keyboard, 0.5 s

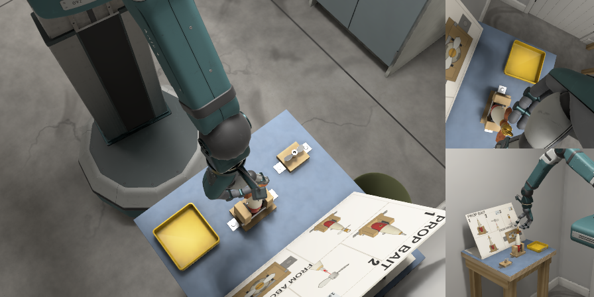R 27 837 268, 59 80 14, -77 60 -20, 21, tips 15 8 124, 20 43 118, 5 45 116. Camera 1022, -2 92 39, 100 2 0

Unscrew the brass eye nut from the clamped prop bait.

> d4 w18 e46
